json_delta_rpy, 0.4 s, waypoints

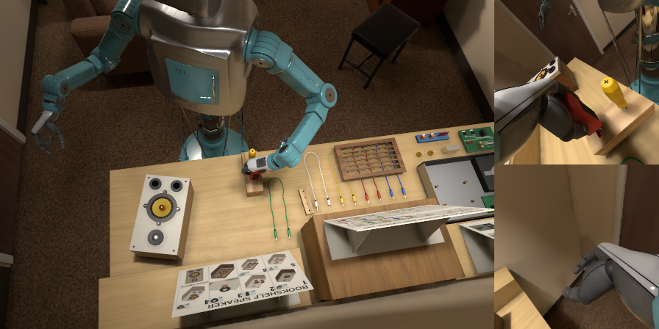R 498 -390 1127, 55 54 -64, 70 -71 0, 20, tips 15 22 124, 16 71 125, 6 43 74. L 307 309 978, -4 -3 -100, -35 94 -1, 36, tips 11 -21 124, 24 -72 126, 6 -71 125. Base. Camera 805 370 2238, -38 -7 -92, -28 96 4

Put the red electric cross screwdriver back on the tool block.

{"right": {"position": {"x": -0.2, "y": -0.4, "z": 0.0}, "thumb": {"thumb_x": -0.2, "thumb_y": 0.0, "thumb_z": 0.0}, "index": {"index_x": -0.1, "index_y": -0.2, "index_z": 0.0}, "middle": {"middle_x": 0.0, "middle_y": 0.1, "middle_z": 0.2}}, "left": {"position": {"x": 0.2, "y": 0.1, "z": -3.9}, "rotation": {"roll": 0.1, "pitch": -0.2, "yaw": 0.0}, "grip": 0.23, "thumb": {"thumb_x": 0.5, "thumb_y": -3.4, "thumb_z": -0.5}, "index": {"index_x": 0.0, "index_y": 1.5, "index_z": -0.5}, "middle": {"middle_x": 0.1, "middle_y": 1.5, "middle_z": -0.5}}, "base": {"forward": -0.1, "left": 0.0, "turn_left": 0.0}}
